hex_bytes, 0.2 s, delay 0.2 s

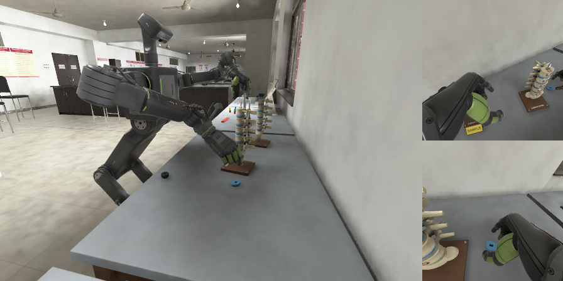R 82 300 673, 35 89 30, 65 1 -76, 31, tips 15 15 124, 15 79 125, 6 43 74, -10 40 66, -22 39 59. L 146 100 1008, -13 91 -39, -95 0 32, 32, tips 15 -14 124, 15 -79 125, 7 -44 74, -10 -40 66, -22 -40 59. Base. Camera 391, 0 31 95, 100 1 0

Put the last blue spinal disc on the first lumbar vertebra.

79E81C88A80E7F97DFAD4800800800800800800800800800800800800800800800800800800800800800A8F800800800800800800800800800800800800800800800800800800
